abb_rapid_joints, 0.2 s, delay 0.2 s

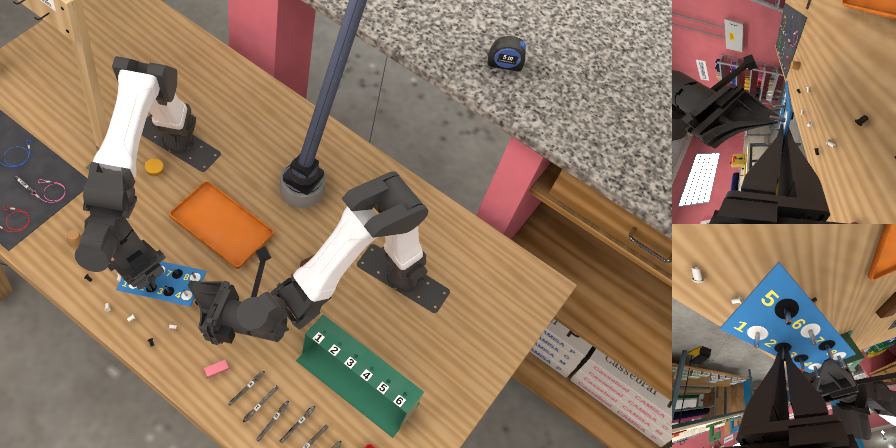R joints 24 24 79 59 60 -43, 422 -74 113, 4 57 -82, -95 27 14, 5. L joints 22 15 131 -32 39 72, 376 -1 119, 24 -94 -25, -8 24 -97, 3. Camera 929 503 1534, -49 -22 -84, -54 84 10
T_ROB_R: MoveAbsJ [23.9,24.1,79.2,58.7,59.5,-42.7], vmax, fine, tool0;
T_ROB_R: g_MoveTo 4.6;
T_ROB_L: MoveAbsJ [22.4,14.9,130.9,-32.4,39.2,72.3], vmax, fine, tool0;
T_ROB_L: g_MoveTo 2.8;

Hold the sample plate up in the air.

T_ROB_R: MoveAbsJ [23.9,24.1,78.8,59.0,59.1,-42.7], vmax, fine, tool0;
T_ROB_R: g_MoveTo 20.6;
T_ROB_L: MoveAbsJ [22.4,14.9,131.0,-31.0,40.0,72.2], vmax, fine, tool0;
T_ROB_L: g_MoveTo 0.0;
